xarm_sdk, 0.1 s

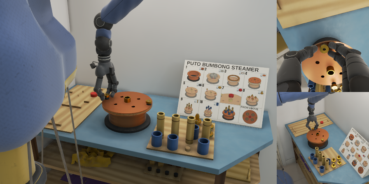R 602 -171 137, 0 0 -100, 88 -48 0, 33, tips 0 -28 176, 15 27 178, -15 27 178. Base. Camera -616 -450 696, 91 9 -40, 10 -100 0
arm.set_servo_cartesian([602.1, -170.7, 136.7, 179.8, 0.2, 61.5])
arm.set_gripper_position(184)
arm.move_thumb(0.0, -28.3, 176.3)
arm.move_index(15.2, 27.2, 178.1)
arm.move_middle(-15.2, 27.4, 178.2)
base.move(0.0, 0.0, 0.0)

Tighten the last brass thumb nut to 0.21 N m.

arm.set_servo_cartesian([603.0, -170.2, 137.3, 179.8, 0.2, 61.3])
arm.set_gripper_position(135)
arm.move_thumb(0.0, -24.3, 176.3)
arm.move_index(15.2, 22.2, 178.1)
arm.move_middle(-15.2, 22.4, 178.2)
base.move(0.0, -0.1, 0.0)
